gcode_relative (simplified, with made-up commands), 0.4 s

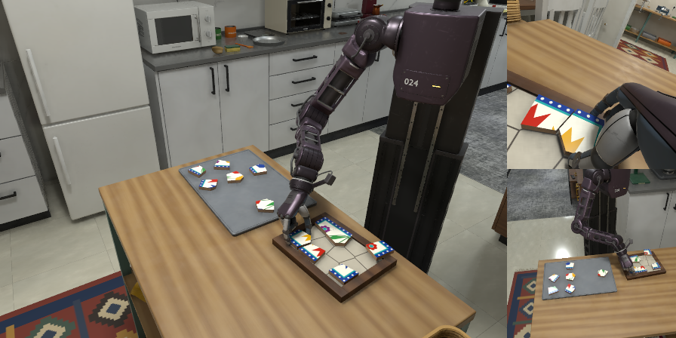R 476 -145 33, 14 37 -92, 93 -37 -1, 35, tips 12 7 105, 12 72 106, 5 38 52, -8 36 47, -18 35 43. Base. Camera 1174 198 683, -71 -49 -50, -56 83 -2

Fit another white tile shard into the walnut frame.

G91 G1 X0.0 Y0.0 Z0.0 A0.0 B0.0 C0.0 S41.3
M100 (thumb) -0.2 -4.2 0.1
M100 (index) -0.1 4.6 0.0
M100 (middle) 0.0 -1.0 4.1
M100 (ring) 0.1 -1.1 4.1
M100 (little) -0.3 -1.0 3.1
